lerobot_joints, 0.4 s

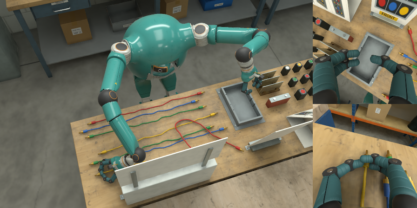R joints 123 55 -121 59 -105 92 14, 638 -494 912, -4 -83 -56, -96 -12 25, 0, tips 0 -10 129, 12 -2 126, -12 15 132. L joints 113 85 -50 110 -96 115 -20, 510 345 1093, 35 31 -89, 42 -89 -15, 22, tips 0 20 130, 12 -19 131, -12 -19 131. Torso joints 386. Base. Camera 1146 -378 2390, -47 16 -87, 31 95 0
{"right_j1.pos": 123.3, "right_j2.pos": 55.2, "right_j3.pos": -121.5, "right_j4.pos": 59.5, "right_j5.pos": -105.1, "right_j6.pos": 92.1, "right_j7.pos": 14.2, "right_grip.pos": 0, "right_thumb_x.pos": 0.0, "right_thumb_y.pos": -10.3, "right_thumb_z.pos": 129.2, "right_index_x.pos": 11.5, "right_index_y.pos": -1.8, "right_index_z.pos": 125.8, "right_middle_x.pos": -11.5, "right_middle_y.pos": 15.0, "right_middle_z.pos": 132.0, "left_j1.pos": 112.9, "left_j2.pos": 84.8, "left_j3.pos": -49.6, "left_j4.pos": 109.9, "left_j5.pos": -96.4, "left_j6.pos": 115.2, "left_j7.pos": -20.4, "left_grip.pos": 17, "left_thumb_x.pos": 0.0, "left_thumb_y.pos": 19.9, "left_thumb_z.pos": 129.8, "left_index_x.pos": 11.5, "left_index_y.pos": -18.8, "left_index_z.pos": 130.7, "left_middle_x.pos": -11.5, "left_middle_y.pos": -18.8, "left_middle_z.pos": 130.7, "t1.pos": 385.9, "forward.pos": 0.0, "left.pos": 0.0, "turn_left.pos": 0.0}

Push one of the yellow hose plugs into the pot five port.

{"right_j1.pos": 126.8, "right_j2.pos": 57.4, "right_j3.pos": -121.4, "right_j4.pos": 62.3, "right_j5.pos": -105.6, "right_j6.pos": 93.4, "right_j7.pos": 12.5, "right_grip.pos": 0, "right_thumb_x.pos": 0.0, "right_thumb_y.pos": 6.3, "right_thumb_z.pos": 116.8, "right_index_x.pos": 11.5, "right_index_y.pos": -7.6, "right_index_z.pos": 122.4, "right_middle_x.pos": -11.5, "right_middle_y.pos": -6.4, "right_middle_z.pos": 119.4, "left_j1.pos": 112.9, "left_j2.pos": 84.8, "left_j3.pos": -49.6, "left_j4.pos": 110.0, "left_j5.pos": -96.3, "left_j6.pos": 115.2, "left_j7.pos": -20.3, "left_grip.pos": 18, "left_thumb_x.pos": 0.0, "left_thumb_y.pos": 20.1, "left_thumb_z.pos": 129.8, "left_index_x.pos": 11.5, "left_index_y.pos": -19.5, "left_index_z.pos": 130.4, "left_middle_x.pos": -11.5, "left_middle_y.pos": -19.5, "left_middle_z.pos": 130.4, "t1.pos": 386.0, "forward.pos": 0.1, "left.pos": 0.0, "turn_left.pos": 0.0}
